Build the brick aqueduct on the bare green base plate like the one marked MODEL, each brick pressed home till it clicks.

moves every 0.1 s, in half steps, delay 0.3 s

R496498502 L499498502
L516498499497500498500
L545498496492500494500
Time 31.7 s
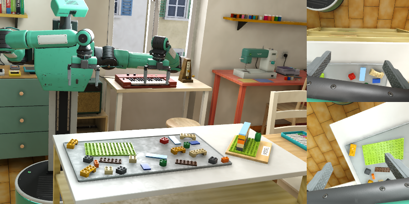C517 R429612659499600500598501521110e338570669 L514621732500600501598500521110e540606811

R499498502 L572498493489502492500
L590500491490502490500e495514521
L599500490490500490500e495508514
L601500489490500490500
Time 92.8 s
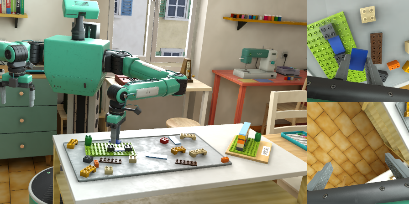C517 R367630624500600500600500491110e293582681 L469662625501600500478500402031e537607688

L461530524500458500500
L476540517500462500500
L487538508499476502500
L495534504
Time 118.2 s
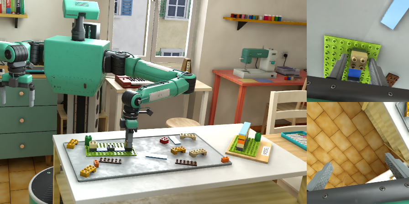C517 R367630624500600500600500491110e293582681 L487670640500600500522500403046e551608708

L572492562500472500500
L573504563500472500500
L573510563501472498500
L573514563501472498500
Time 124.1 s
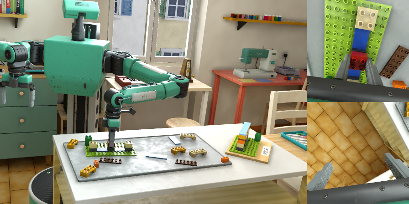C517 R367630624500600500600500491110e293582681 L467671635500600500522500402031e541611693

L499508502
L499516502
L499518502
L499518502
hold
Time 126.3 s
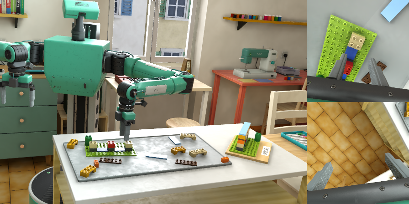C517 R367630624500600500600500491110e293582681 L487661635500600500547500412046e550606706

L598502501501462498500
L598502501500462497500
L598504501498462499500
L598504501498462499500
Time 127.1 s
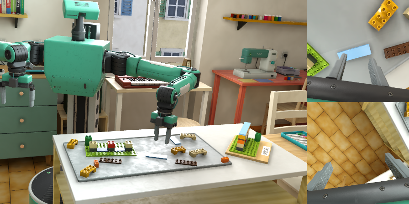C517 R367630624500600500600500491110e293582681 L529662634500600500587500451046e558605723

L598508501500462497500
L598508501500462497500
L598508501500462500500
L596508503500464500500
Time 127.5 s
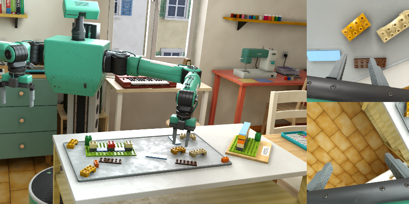C517 R367630624500600500600500491110e293582681 L550664633500600500597500477046e559604726

L596508503498464499500
L596508500498462499500
L596510500498462499500
L593510501501462498500
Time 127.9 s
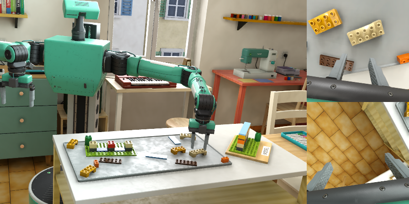C517 R367630624500600500600500491110e293582681 L570667633500600501600500504046e559605725

L580508501501462498500e481504454
L560506502500466497500e484500461
L533500502500478497500
hold
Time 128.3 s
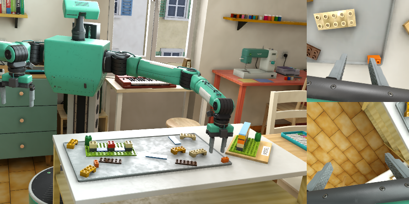C517 R367630624500600500600500491110e293582681 L591669633500600501595500531046e556607718

hold
hold
L499518502
L499536502
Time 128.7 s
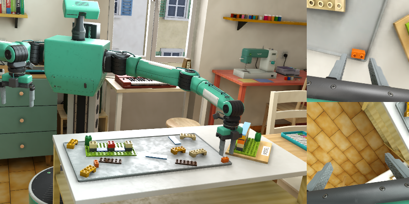C517 R367630624500600500600500491110e293582681 L597670632500600501590499544046e555606716

L499540502
L498526503
L498512503
hold
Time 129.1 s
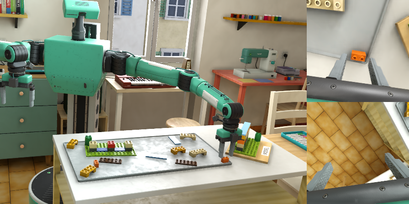C517 R367630624500600500600500491110e293582681 L597675632501600501590499544046e555608715

hold
L499496502498500499460
L499496502500500500460
L498496503500500500468
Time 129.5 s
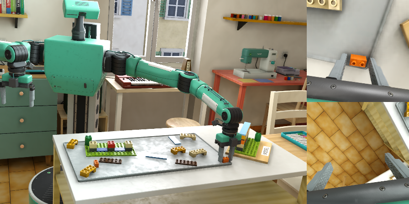C517 R367630624500600500600500491110e293582681 L597678632501600501590499543046e554609715

hold
hold
hold
L499486502
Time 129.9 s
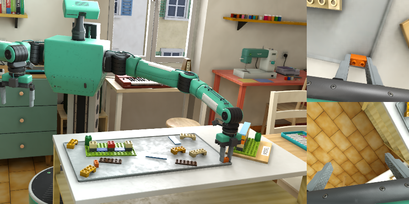C517 R367630624500600500600500491110e293582681 L597678632501600500590499543031e555609715

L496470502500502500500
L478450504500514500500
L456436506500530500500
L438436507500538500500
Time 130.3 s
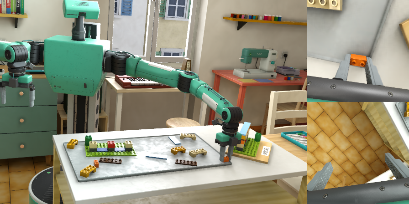C517 R367630624500600500600500491110e293582681 L597676632501600500590499543031e555608715

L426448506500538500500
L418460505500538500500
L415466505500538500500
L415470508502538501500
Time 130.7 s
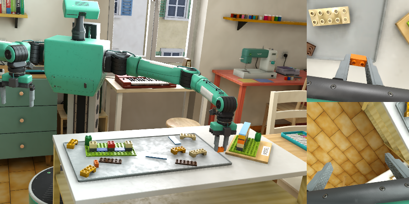C517 R367630624500600500600500491110e293582681 L588665633501600500597499524031e557605721

L414472507502538501500
L411476507500538503500
L412478506499536502500
L411480507500536500500
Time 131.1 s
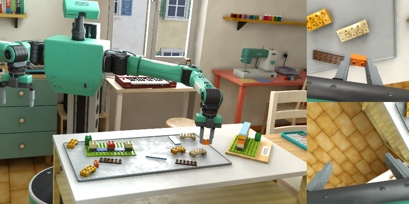C517 R367630624500600500600500491110e293582681 L568658635501600500600499492031e560603728

L411482507500538500500
Re504504498 L409484506502538501500e497494488
L411486507502538501500
L409486506500538500500
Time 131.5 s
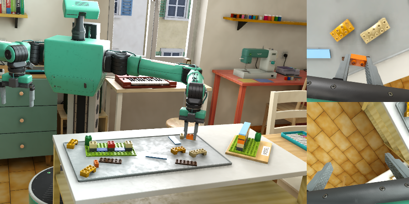C517 R367630624500600500600500491110e293582681 L550654636501600500594499466031e560603729

L408490508500538500500
L409492506500538500500
L411494507502538501500
L411498507502538501500
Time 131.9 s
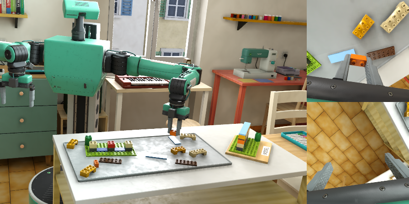C517 R367630624500600500600500491110e293582681 L531652637501600500581499441031e559602726

L411500507500536500500
L409502506500536500500
L409506506500538500500e481500454
L411516507500538500500e482498457
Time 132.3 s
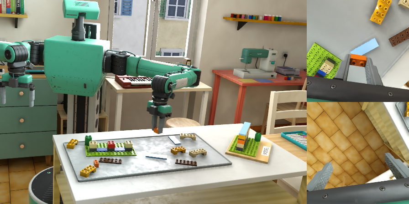C517 R367630624500600500600500491110e293582681 L513652638501600500562499422031e557603720

L417524506499538502500e480504459
L434536506500538500500e483512466
L455542504500534500500e484516471
L476538502500522500500
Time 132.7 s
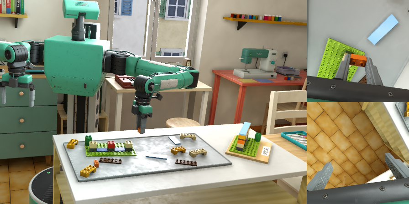C517 R367630624500600500600500491110e293582681 L495655639501600500538499408031e553604712

L493526503
L498512503
hold
L499498502500500500500
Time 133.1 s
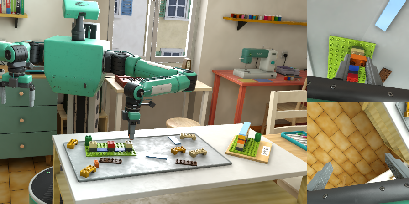C517 R367630624500600500600500491110e293582681 L489663640501600500522500402031e552606708

hold
hold
L499500502
L498506503499500502500
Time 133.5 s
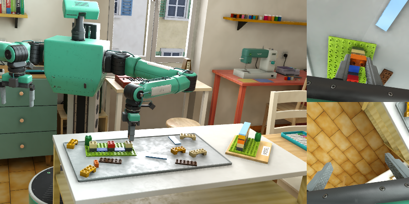C517 R367630624500600500600500491110e293582681 L489664640501600500522500402031e552607709

L496508502
L499506502
L499504502
hold
hold
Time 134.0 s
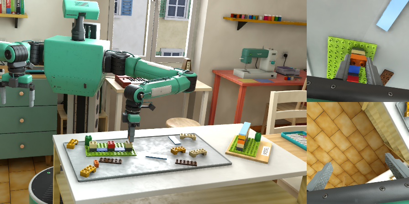C517 R367630624500600500600500491110e293582681 L489666640500600500522500402031e552607709

L498496503
L496494502
L496496502
L499500502
L499502502
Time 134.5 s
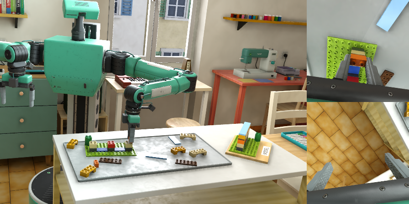C517 R367630624500600500600500491110e293582681 L489666640500600500522500402031e552607709

L499502502
hold
hold
L499506502
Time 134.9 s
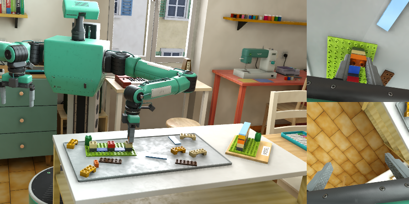C517 R367630624500600500600500491110e293582681 L488666640500600500522500402031e552607709

L499510502
L499512502
L499510502
hold
hold
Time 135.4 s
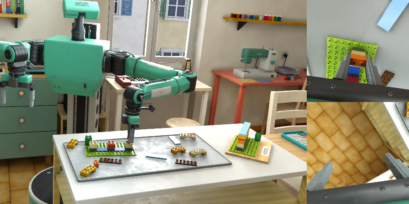C517 R367630624500600500600500491110e293582681 L488667640500600500522500402031e552608709

L499506502
L499502502500500500515
L499500502
hold
hold
